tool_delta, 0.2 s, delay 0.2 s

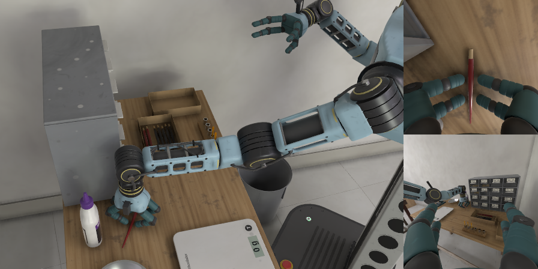R 250 666 1134, -74 7 -66, -66 10 75, 112, tips 19 -66 131, 19 66 131, -19 66 131, -19 -66 131. L -120 965 674, 0 100 0, 98 0 -20, 17, tips 19 17 109, 19 -16 109, -19 -17 108, -19 16 108. Camera 957, 4 69 72, 100 -6 0

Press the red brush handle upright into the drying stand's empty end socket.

R500500501 L500500500500500500491t500495501i500505501m500505501r500495501
